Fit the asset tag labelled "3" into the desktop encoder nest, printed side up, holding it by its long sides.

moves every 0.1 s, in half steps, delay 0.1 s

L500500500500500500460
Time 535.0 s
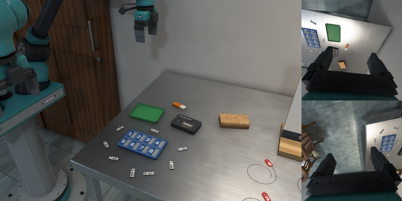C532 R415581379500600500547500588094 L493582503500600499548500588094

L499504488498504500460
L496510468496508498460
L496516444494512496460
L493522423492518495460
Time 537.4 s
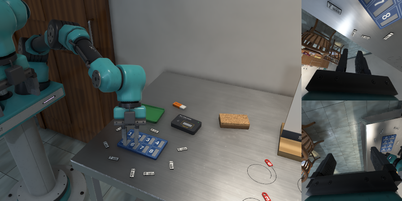C532 R415581379500600500547500588094 L481629391499588452600503503023

L495556462492516495500
L498542476494512498500
L501526488496508498500
hold
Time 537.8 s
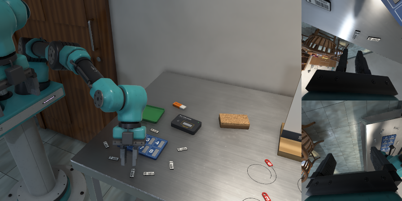C532 R415581379500600500547500588094 L480640383496585448600500492023

L500502500
hold
hold
L500504500
L502514502
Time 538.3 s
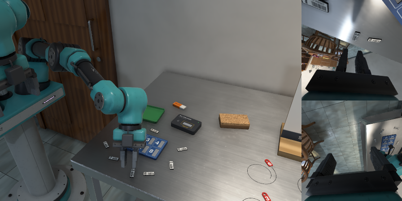C532 R415581379500600500547500588094 L480641383496585448600500491023

L502526504502502500500
L504536504504504500500
L504536502504504500500
L502530502
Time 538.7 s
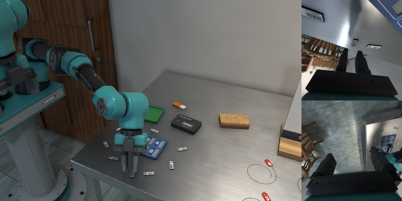C532 R415581379500600500547500588094 L480647384495586449599500489023

L500518500502500500500
L500514500
L500508500
hold
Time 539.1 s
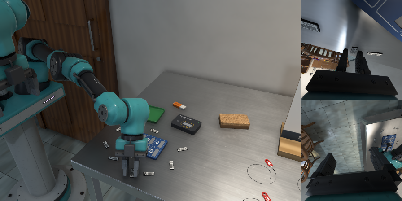C532 R415581379500600500547500588094 L480651384494587450599500489023

L500504500
hold
hold
L500502500
L500500500
hold
L500498500
hold
hold
L500500500500500500495
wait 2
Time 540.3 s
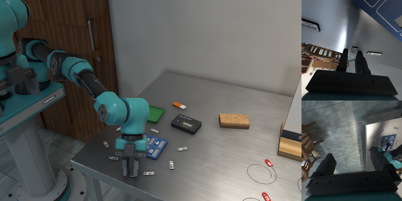C532 R415581379500600500547500588094 L480651384494587450599500489018

L500500500500500500495
hold
L500500500500500500496
hold
